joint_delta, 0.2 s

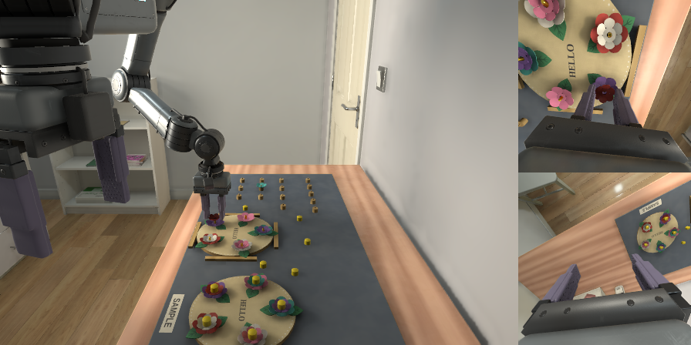R joints -24 102 9 126 -72 0 130, 326 -430 374, 0 0 -100, 0 100 0, 94. L joints -32 4 -26 106 35 -72 91, 192 141 56, 0 0 -100, -99 -16 0, 34. Torso joints 747. Base. Camera 580 -662 530, -28 89 -37, 96 29 -1

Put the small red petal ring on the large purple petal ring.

L500490511486488511499499 B500500500
